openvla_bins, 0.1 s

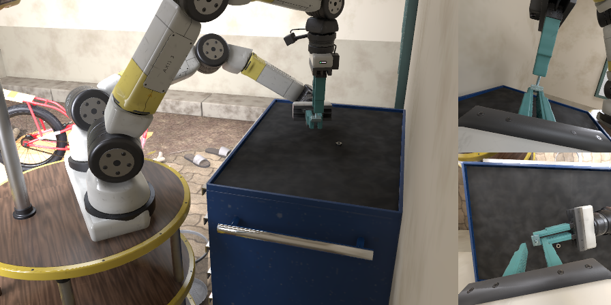R 234 -124 1227, 3 90 43, 8 -43 90, 34. L 235 -79 1261, -8 36 -93, -100 -1 8, 10. Camera 568, -3 -90 -43

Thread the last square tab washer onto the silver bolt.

133 129 112 128 128 128 79 127 129 128 133 128 128 1
